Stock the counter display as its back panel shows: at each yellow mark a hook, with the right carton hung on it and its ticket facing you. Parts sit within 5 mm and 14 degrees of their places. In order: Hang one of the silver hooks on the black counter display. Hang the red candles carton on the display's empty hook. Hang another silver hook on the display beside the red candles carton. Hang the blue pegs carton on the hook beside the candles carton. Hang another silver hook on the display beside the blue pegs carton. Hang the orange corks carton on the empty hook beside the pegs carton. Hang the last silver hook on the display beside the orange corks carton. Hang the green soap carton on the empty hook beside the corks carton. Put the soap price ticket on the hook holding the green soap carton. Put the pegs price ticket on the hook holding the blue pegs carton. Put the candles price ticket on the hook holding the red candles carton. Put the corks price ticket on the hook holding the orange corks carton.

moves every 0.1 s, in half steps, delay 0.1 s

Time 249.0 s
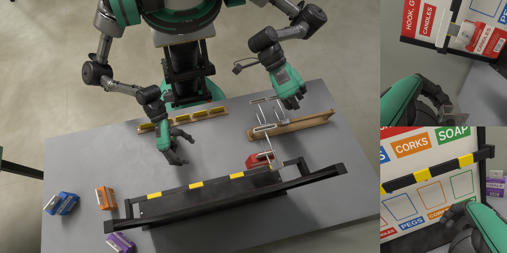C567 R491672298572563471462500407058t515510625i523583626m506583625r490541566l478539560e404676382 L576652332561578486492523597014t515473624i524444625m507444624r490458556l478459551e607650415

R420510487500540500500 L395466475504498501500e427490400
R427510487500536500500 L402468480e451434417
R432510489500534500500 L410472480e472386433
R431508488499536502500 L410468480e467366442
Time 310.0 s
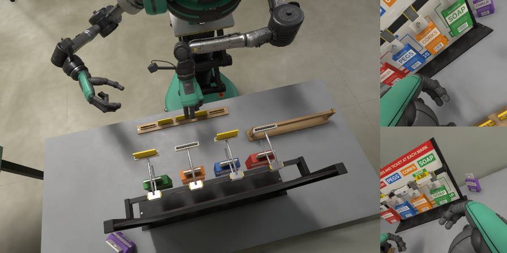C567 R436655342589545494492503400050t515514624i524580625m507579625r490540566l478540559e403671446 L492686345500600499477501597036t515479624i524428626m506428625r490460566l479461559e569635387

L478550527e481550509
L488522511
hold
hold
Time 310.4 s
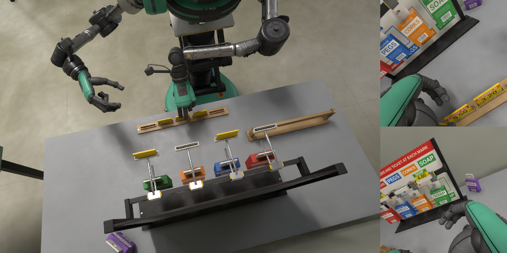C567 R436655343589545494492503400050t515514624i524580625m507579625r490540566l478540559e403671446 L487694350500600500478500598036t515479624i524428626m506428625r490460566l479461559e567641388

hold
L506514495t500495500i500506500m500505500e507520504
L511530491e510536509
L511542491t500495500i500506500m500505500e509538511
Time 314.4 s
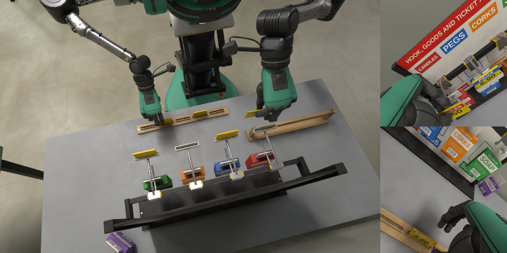C567 R465694343500600500520500402036t515521624i523572626m506572626r490540566l479539560e391622412 L547628313500600501479499598000t515462624i524449626m506447624r490458556l478458551e598612394

L536506463
L516508480
hold
Lm500505498r500499500
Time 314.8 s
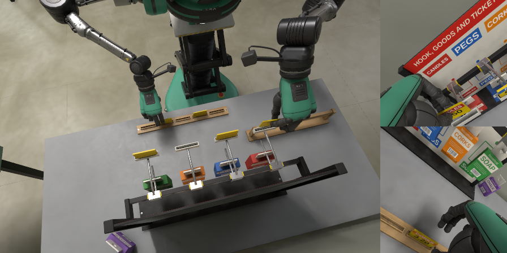C567 R465694342500600500520500402036t515521624i523572626m506572626r490540566l479539560e391622412 L554629306500600501479499598000t515462624i524449626m506447624r490458556l478458551e597611394

hold
hold
hold
R507520496t500505500i500494500m500495500 L498504501498496499500
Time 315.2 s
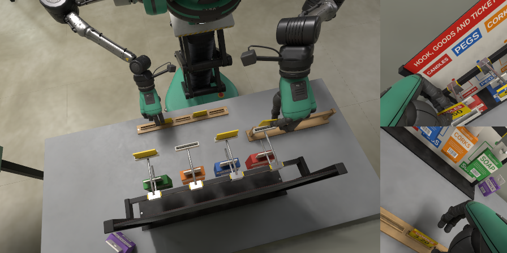C567 R465694343500600500520500402036t515521624i523572626m506572626r490540566l479539560e391622412 L553629306500600500479500598000t515462624i524449625m506447625r490457556l478458551e597611394

R514540496499500502500 L496508505494490500500
R513550498t500505500i500494500m500494500 L498512506494488500500
R506546500500498500500t500504500i500494500m500494500 L501514504494488500500
R502528501t500504500i500494500m500494500 L496514505494490500500
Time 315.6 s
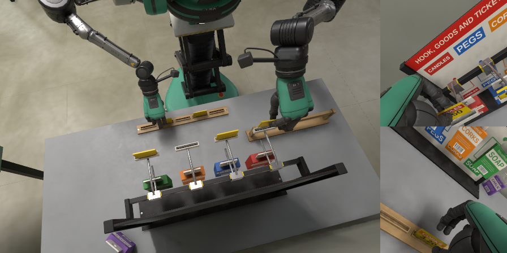C567 R468703342499600500521500402023t515527624i523565626m506566626r490540566l479539560e396614403 L553631307500600496472504596000t515462624i524449625m506447625r490457556l478458551e598613394

Rt500504500i500494500m500494500 L494514507494490500500
Rt500504500i500494500m500494500 L496516505i496511495
Rt500504500i500494500m500494500 L501520502
Rt499504500i500494500m500494500 L502522501
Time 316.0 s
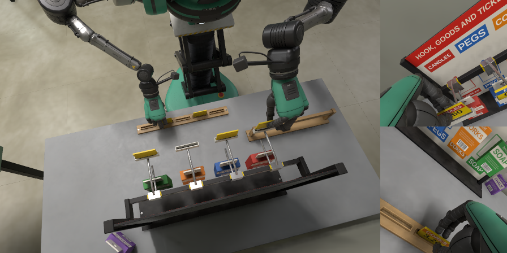C567 R468704342500600500522500402011t516532624i524558626m506558626r490540566l479539560e396614402 L552634308500600493467506594000t514462624i523450625m506447625r490457556l478458551e600615395

Rt499504500i500493500m500494500 L500520500
Rt500505500m500494499 L498512499
Rt500505500i500496499
Rt500501500i500496499m500499500 L499500502
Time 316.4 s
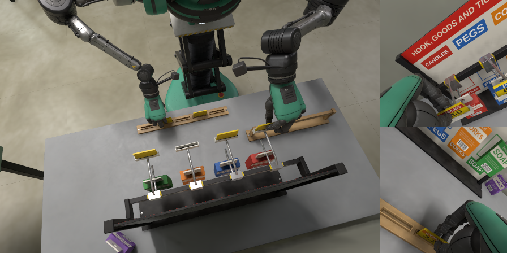C567 R468704342500600500522500402002t515535625i524552626m506552626r490540566l479539560e396614402 L553637307500600493467506594000t514462624i522449625m506447625r490457556l478458551e600616395

Rt501507497i499494498m500497498r500500499l500500499
Rt502514495i498491497m499494497r500500497l500500497
Rt502518493i497490496m499492495
Rr500500497l501500497
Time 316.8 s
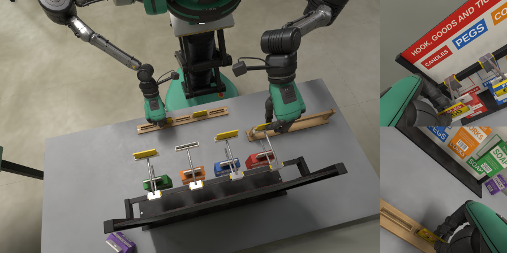C567 R468704342500600500522500402000t515536624i525550626m506551625r490540564l479539557e396615402 L553637308500600493467506594000t514462624i522449625m506447625r490457556l478458551e600616395

R498498499m500492496r500500497l501501498
Rt502517494r500500497l501501498
Rm499493497r500500497l500500498
Rr500500497l500500498
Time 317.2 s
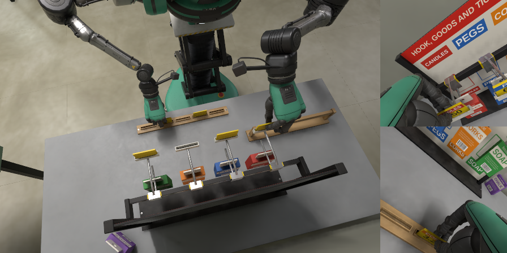C567 R467704342500600500521500402000t515536624i525550626m507551625r490540561l479540555e396615402 L553637308500600493467506594000t514462624i522449625m506447625r490457556l478458551e600616395

hold
Rr500501497l500501498
L500500500t502492498i499505498m500503499
Lt499500500i500501500m500501500
Rr499501499l500501499 Lt500501500i500499500m500499500
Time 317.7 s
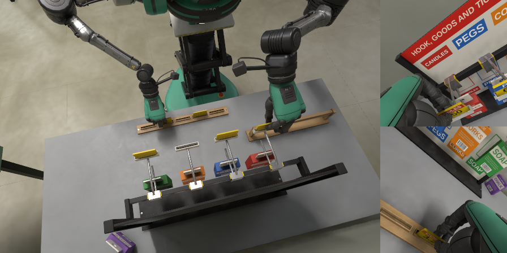C567 R467704342500600500521500402000t515537624i525550626m506551625r491541557l479541552e396615402 L553637308500600493467506594000t514462624i522449625m506447625r490457556l478458551e600616395

Lt500501500i500498500m500498500
Lt500501500i500498500m500497500
Ri496490496r500502499l500500499 Lt500502500i500497500m500497500
Lt501505500i500492500m500495500r500502503l500501503
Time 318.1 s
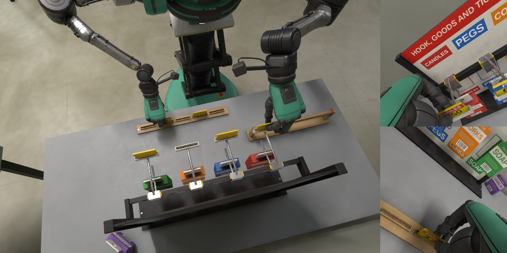C567 R467704342500600500521500402000t515537624i525550626m506551625r490541557l478542551e396615402 L553637307500600494467506594004t514465624i523447626m506444625r490457556l478458551e600616395

Lt501503500r500503504
Lt501501500i501495500r500502506l501502506
Ll501501504
Ll500500503
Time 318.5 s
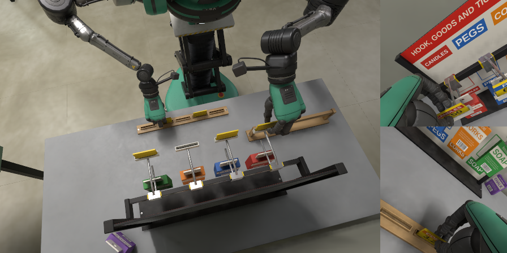C567 R467704342500600500522500402000t515537624i523550626m506551625r490543556l478542551e396615402 L553637307500600493467506594013t515468624i523440626m506440625r490460560l478460554e600616395

Lr500500502l500500502
Lr500500502
Lr500500502
Lr500500502l501500501
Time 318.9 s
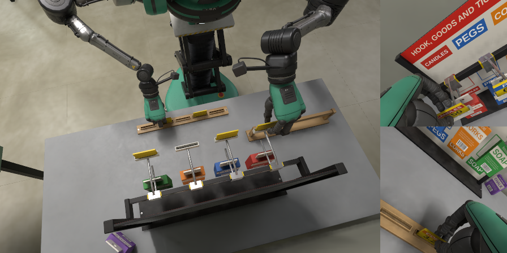C567 R467704342500600500522500402000t515537624i523550626m506551625r490543556l478542551e396615402 L553637307500600493467506594013t515467624i523440626m506440625r490460564l478460558e600616395

Lr500500502
hold
Ll500501501
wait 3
Rt501517494i498490496
